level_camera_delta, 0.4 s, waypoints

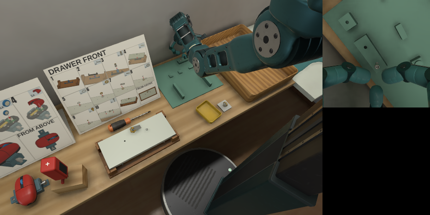R 126 771 808, 0 100 0, -55 0 -84, 18, tips 0 -17 137, 15 9 137, -15 8 137. Base. Camera 831, 2 85 53, 100 -3 0

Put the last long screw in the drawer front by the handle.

R499543500500500500499t500500500i500500500m500500500 B500500500
